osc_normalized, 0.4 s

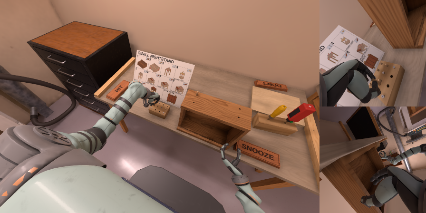R 428 -173 820, 96 2 28, -3 100 2, 42, tips 13 12 105, 17 67 106, 3 67 106. L 504 299 824, -2 1 -100, -91 41 2, 0, tips 14 -28 90, 16 -45 92, 5 -36 59. Base. Head 27 50. Camera 88 35 1440, 53 29 -80, 45 -89 -3

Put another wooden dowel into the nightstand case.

[0.000, 0.000, 0.000, 0.000, 0.000, 0.000, -0.05, 0.000, 0.000, 0.000, 0.000, 0.000, 0.000, 0.000, 0.000, 0.000, 0.021, -0.153, 0.533, 0.066, 0.097, 0.047, 1.00, 0.000, 0.000, 0.000, 0.000, 0.000, 0.000, 0.000, 0.000, 0.000, 0.000, 0.000, 0.000, 0.000, 0.000]
